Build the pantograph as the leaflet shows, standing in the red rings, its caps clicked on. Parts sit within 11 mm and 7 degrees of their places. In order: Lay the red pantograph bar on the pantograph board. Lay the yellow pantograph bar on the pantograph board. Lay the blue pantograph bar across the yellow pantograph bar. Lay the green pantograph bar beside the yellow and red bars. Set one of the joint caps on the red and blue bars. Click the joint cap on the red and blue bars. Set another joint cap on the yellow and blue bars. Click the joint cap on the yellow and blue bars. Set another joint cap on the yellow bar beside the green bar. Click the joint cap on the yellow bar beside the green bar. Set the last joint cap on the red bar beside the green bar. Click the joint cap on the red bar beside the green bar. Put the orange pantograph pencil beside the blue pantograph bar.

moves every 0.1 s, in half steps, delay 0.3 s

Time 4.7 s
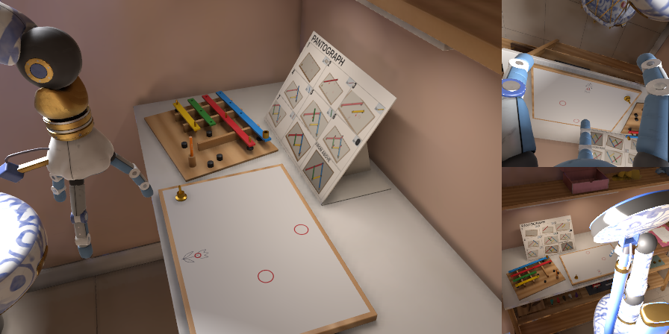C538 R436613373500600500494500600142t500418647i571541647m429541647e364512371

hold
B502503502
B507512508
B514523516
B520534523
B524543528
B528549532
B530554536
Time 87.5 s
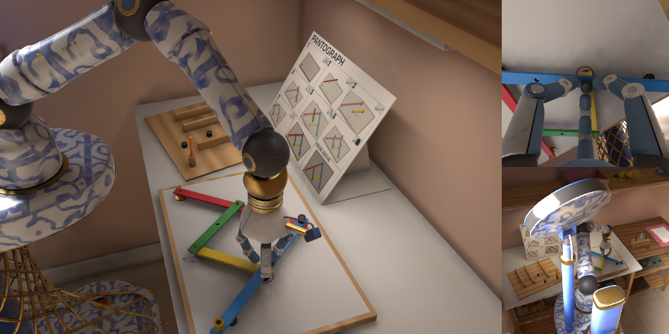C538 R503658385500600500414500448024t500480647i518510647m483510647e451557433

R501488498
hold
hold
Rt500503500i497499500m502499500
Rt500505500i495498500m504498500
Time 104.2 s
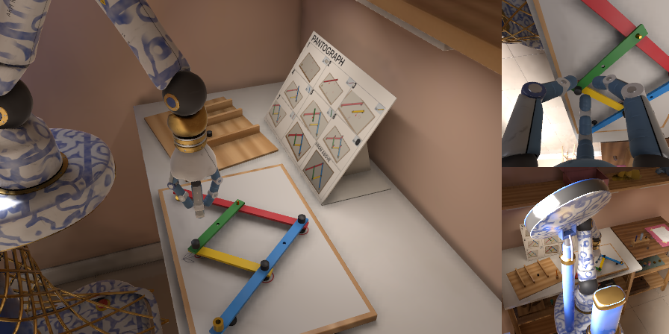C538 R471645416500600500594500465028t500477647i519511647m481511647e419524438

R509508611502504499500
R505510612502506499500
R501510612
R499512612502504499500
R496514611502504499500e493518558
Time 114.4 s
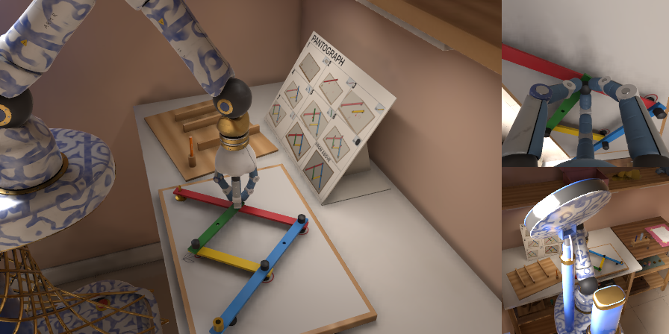C538 R488658430500600500588500452014t500486646i513507647m487508646e435537445

Rt500497500i503502500m497502500
Ri503502500m498501500
Rt500498500
hold
R500498500t500499500
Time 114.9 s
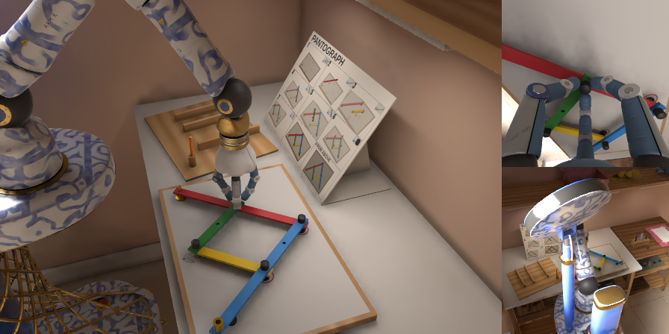C538 R488658430500600500588500452021t500482647i515509647m484509647e435537445

R500490500
R500482500
R500482500
R499486498
R499490498
hold
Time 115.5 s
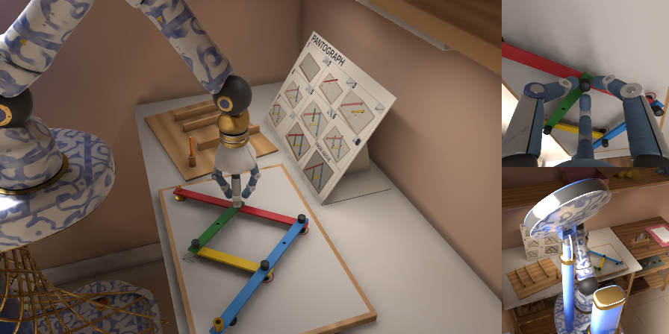C538 R488656430500600500588500452023t500480647i517510647m483510647e433536445

hold
Rt500503500i497498500m503499500
Rt500505500i495497500m505498500
Rt500505500i495497500m505498500
Rt500505500i494497499m505497500
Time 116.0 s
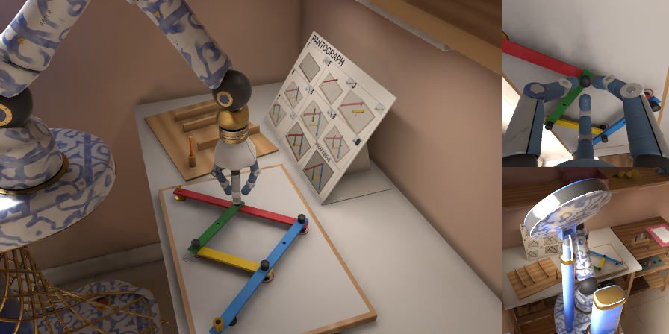C538 R488654429500600500588500452022t500481647i516509647m483509647e432535445

Rt500505500i494497499m505497500
Rt500505500i495497500m505497500
Rt500505500i496498500m505497500
Rt500505500i496497500m505497500
R500500500t500505500i496498500
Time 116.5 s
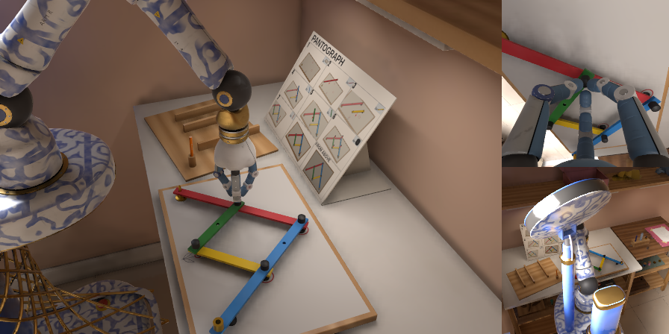C538 R488654429500600500588500452007t500488647i509505647m490506647e432535445

R500506500t500505497i493496496m507496496
R500512500t500505497i493496496
R500514500i493496496m507495496
R498516501t500505498m507496497
R498520501
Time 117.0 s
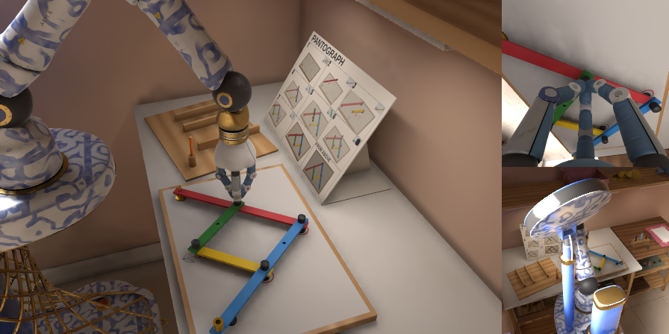C538 R488655429500600500588500452000t500493647i506504647m494504648e433535445

R499524502
R497524503t500508497i490495495m510495495
R497524503
hold
hold
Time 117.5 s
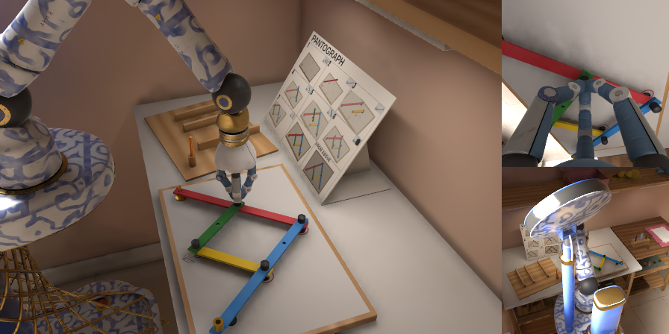C538 R489656429501600500588499452000t500492647i507503647m493503647e433536445

R497504503t500506497i492496496m508496496
R495480505t500498498i499501498m501500498
R488450518t500490499i508505499m492504499
R478430533t500488500i511506500m489506500
R464440553
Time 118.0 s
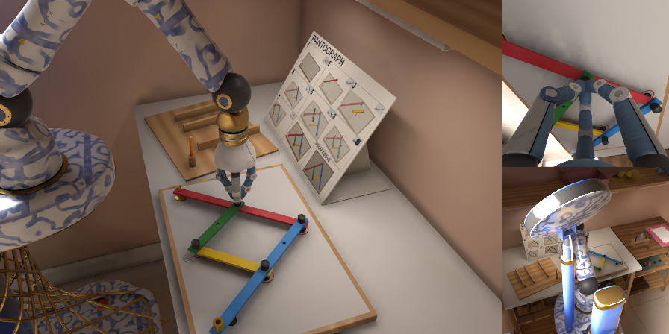C538 R488654430500600500588500452000t500492647i506504647m493504647e432535445

R453460571m494503500
R445476581e444472530
R443486581
R444490583
R444492583
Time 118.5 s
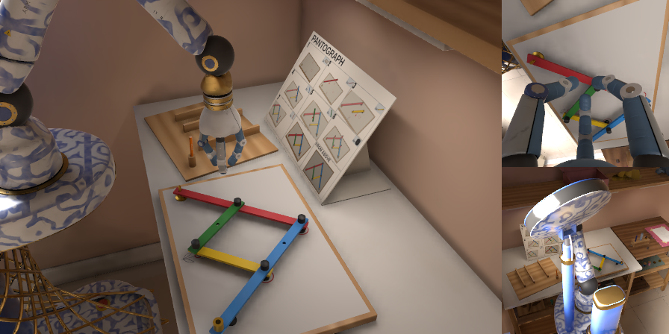C538 R477641445501600500588499452023t500480647i517510647m483509646e416525451

R444496583
R444500583
R448504578
R453510566
R469514546
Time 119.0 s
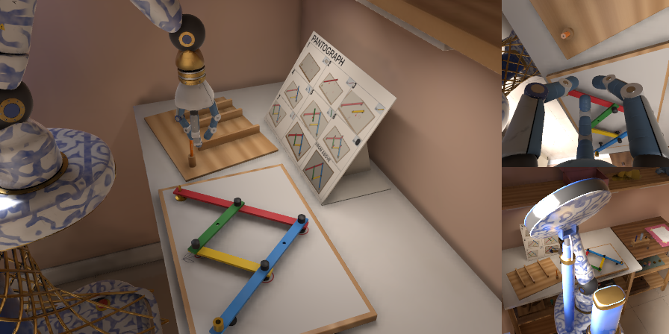C538 R462639468501600500588499452024t500480647i517510647m482510646e404521456

R483518523
R494512508
hold
R500500500
hold
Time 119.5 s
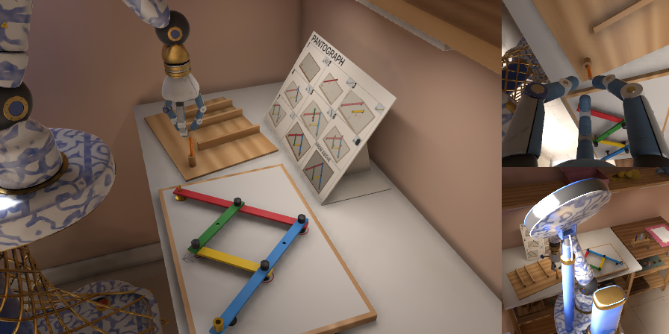C538 R454643479500600500588500452024t500480647i517510647m482510646e402521459

R502502499
R508510500
R514522498
R512530499
R506530498
R502526499
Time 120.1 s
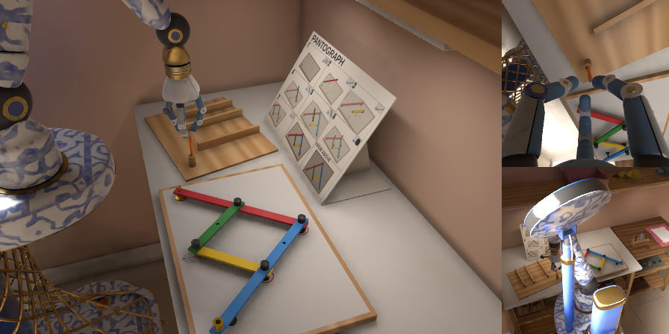C538 R455645479500600500588500452024t500480647i517510647m482510646e404523461

R500520500
R500512500
hold
hold
Rt500504499i496498499m502499500
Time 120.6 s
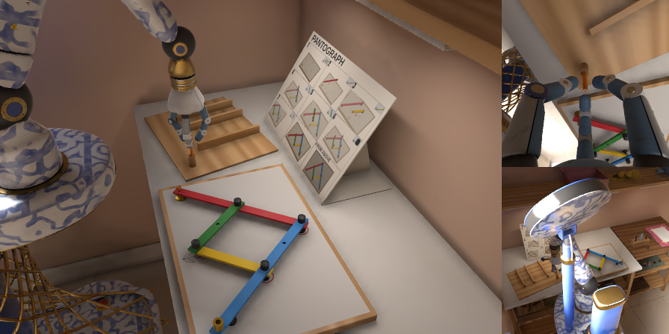C538 R457651479500600500588500452024t500480647i517510647m482510646e408525464

Rt500506499i494497499m504498500
hold
Rt500504500i496498500m504498500
Rt500504500i496498500m504498500
Ri496498500m504498500
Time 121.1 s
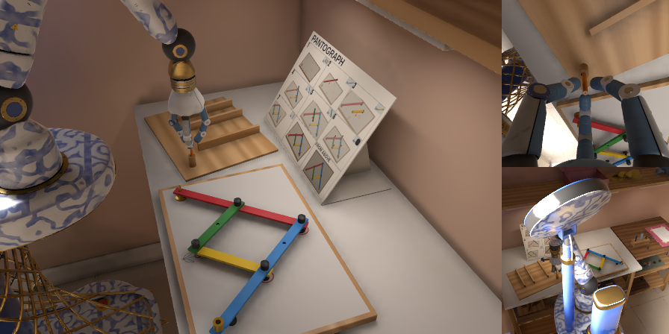C538 R457652479500600500588500452016t500485646i513508646m485508646e408526464

Rt500504500i496498500m504498500
Rt500504500i496497500m504498500
Rt500500501i499499500m501500500
Rt500502498i495497497m505497497
Rt500505496i491495494m509495494
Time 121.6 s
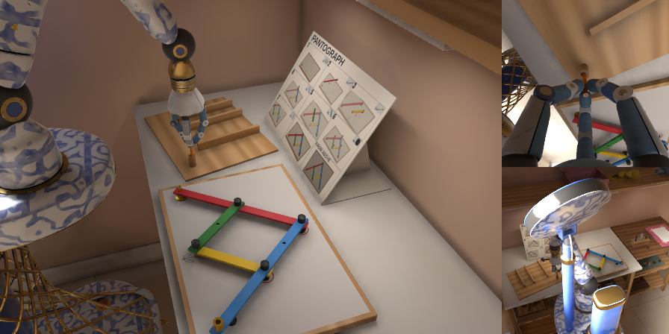C538 R457652479500600500588500452006t500490646i509505647m489506647e408526464

Ri492496495m508495495
hold
Ri493498496
hold
Rm506495497
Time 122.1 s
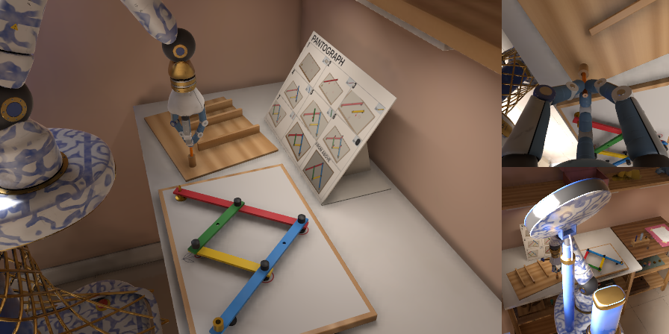C538 R457652479500600500588500452003t500491645i507503646m491505646e408526464

hold
R500496500
R500478500
R499454498
R501430487500496500500
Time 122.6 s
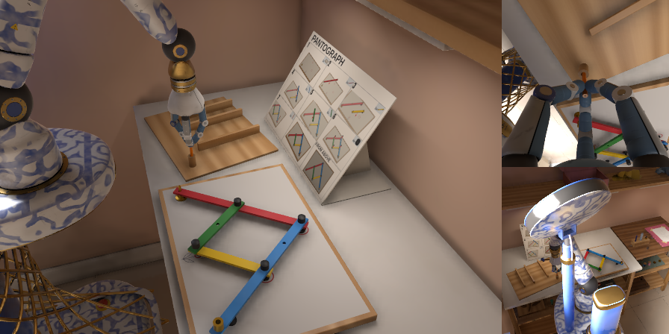C538 R457652479500600500588500452003t500491645i507504646m491505646e408526464

R505420474500490500500
R511428449500482500500
R515442426500474500500
R517464409500468500500
R517482400500464500500
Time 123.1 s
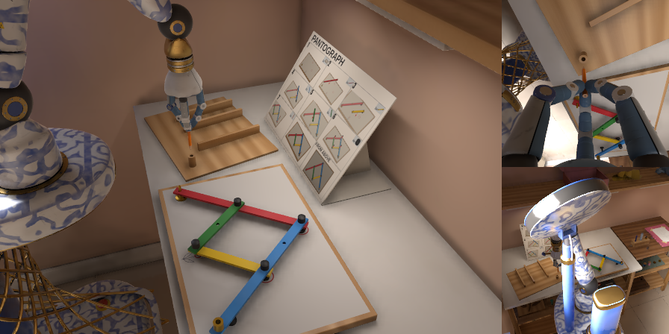C538 R458634473501600501591500459003t500491645i507504646m491505646e399518453

R520492395498462501500
R520494395498462501500
R518496398500464500500
R518496398500464500500
R520496397500462500500
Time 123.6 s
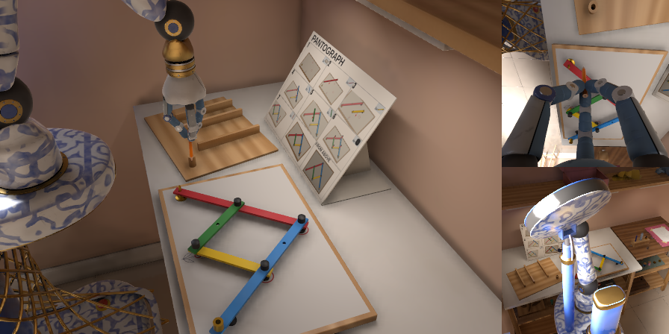C538 R463628446501600501600500491003t500491645i507504646m491505646e399516441

R520498395499462498500t500505498m506494496
R518500398499464498500e531510485
R518502396498462499500
R520502397498462499500
R518502398499462498500
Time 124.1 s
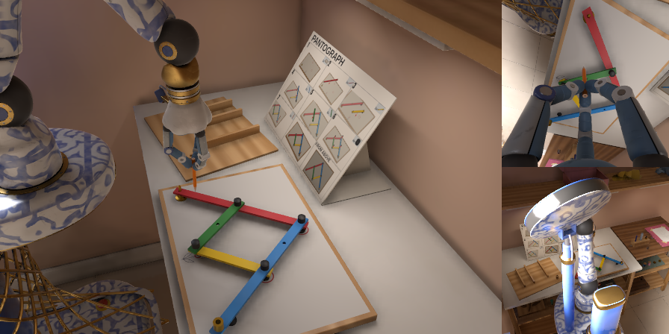C538 R468628417501600503597498525003t500490646i507504646m491505646e405517435

R518502398499462498500
R520504397499462498500
R520506397499464498500
R518506396499462498500
R518506398499462498500
